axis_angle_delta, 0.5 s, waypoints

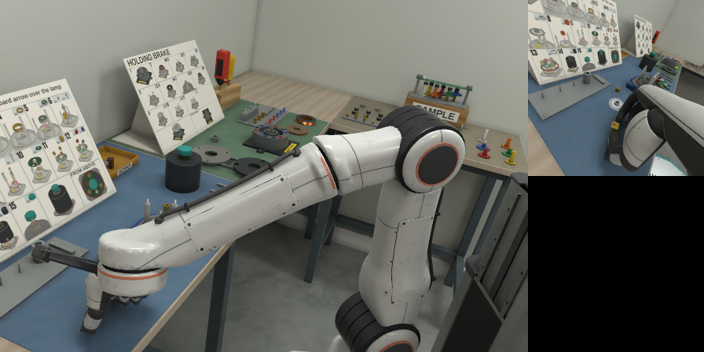R 556 -28 859, 30 -3 -95, -2 -100 3, 13, tips 24 42 154, 24 91 156, 9 62 105, -14 57 94, -30 55 85. Base. Camera 355 604 1489, -8 -89 -45, -99 2 14

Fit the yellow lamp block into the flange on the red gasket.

position: 0.0 0.0 0.0; gripper: 0.3; thumb: 0.0 0.7 0.0; index: 0.1 -0.8 0.0; middle: 0.0 0.1 0.0; ring: 0.0 0.0 0.0; little: 0.1 0.0 -0.1
base: 0.0 0.0 0.0
